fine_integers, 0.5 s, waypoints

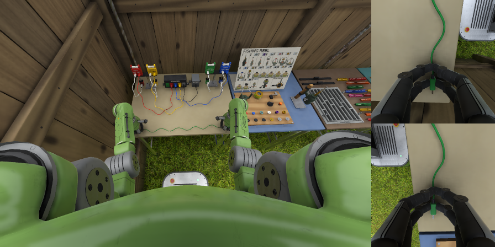R 458 -289 15, 0 1 -100, 100 1 0, 0, tips 19 -2 146, 18 6 147, -18 11 146, -18 -11 146. L 456 307 15, 2 0 -100, -100 0 -2, 0, tips 18 4 147, 18 -6 147, -18 -11 145, -18 10 145. Base. Camera 95 -2 813, 45 -2 -89, -4 -100 0
45833,-28889,1546,-22039,-22306,-140,0,1895,-177,14578,1842,635,14747,-1842,1084,14565,-1842,-1072,14553,45625,30668,1502,-22082,22108,-158,0,1831,372,14668,1842,-564,14666,-1842,-1137,14523,-1842,1024,14525,0,0,0

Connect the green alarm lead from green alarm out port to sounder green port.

46727,-28041,6241,-20040,-24510,-899,0,1860,3619,11315,1842,-4673,9388,-1842,-4015,10012,-1842,3949,10002,46445,28234,5602,-19905,23977,-335,0,1822,-3595,11323,1842,4560,9575,-1842,3845,10125,-1842,-3873,10087,9,-1,1
